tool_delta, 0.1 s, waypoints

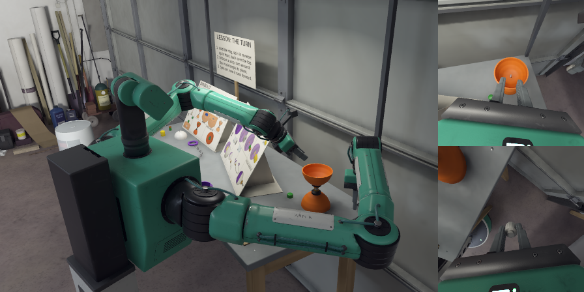R 411 736 1058, 0 100 -1, 95 -1 -31, 24. L 260 641 1262, 68 71 16, 15 9 -99, 24. Base. Camera 871, -3 42 91, 100 7 0

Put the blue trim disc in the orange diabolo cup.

R499500499500500500492 L484449438501499499524 B501501500
